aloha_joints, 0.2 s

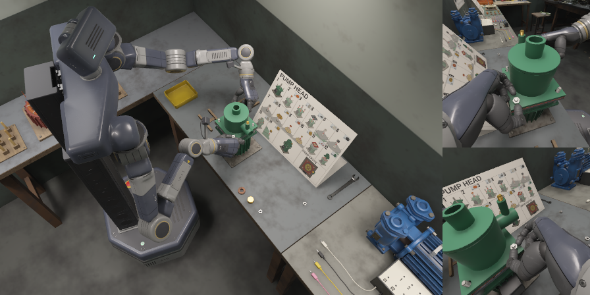R joints 87 36 -119 124 -5 -57 106, 456 -120 169, 43 60 -67, 81 -59 0, 3, tips 21 33 107, 19 57 105, 7 45 62, -10 43 56, -22 42 51. L joints 8 59 -38 44 82 -94 -37, 518 3 173, -54 -19 -82, -32 95 -1, 11, tips 17 -29 106, 18 -65 108, 6 -44 75, -10 -40 66, -21 -39 60. Torso joints 574. Base. Camera 186 -902 1466, 14 50 -86, 95 -31 -3
[0.137, 1.029, -0.665, 0.773, 1.429, -1.643, -0.641, 0.11, 0.017, -0.029, 0.106, 0.018, -0.065, 0.108, 0.006, -0.044, 0.075, -0.010, -0.040, 0.066, -0.021, -0.039, 0.060, 1.520, 0.634, -2.083, 2.167, -0.092, -0.996, 1.843, 0.03, 0.021, 0.033, 0.107, 0.019, 0.057, 0.105, 0.007, 0.045, 0.062, -0.010, 0.043, 0.056, -0.022, 0.042, 0.051, 0.574, 0.000, 0.000, 0.000]

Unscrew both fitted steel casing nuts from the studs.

[0.138, 1.022, -0.666, 0.768, 1.424, -1.636, -0.649, 0.04, 0.017, -0.033, 0.106, 0.018, -0.060, 0.108, 0.006, -0.044, 0.075, -0.010, -0.040, 0.066, -0.021, -0.039, 0.059, 1.486, 0.749, -2.027, 2.136, 0.092, -0.858, 1.764, 0.00, 0.023, 0.058, 0.091, 0.024, 0.036, 0.090, 0.007, 0.045, 0.062, -0.010, 0.043, 0.056, -0.022, 0.042, 0.051, 0.574, 0.000, 0.000, 0.000]
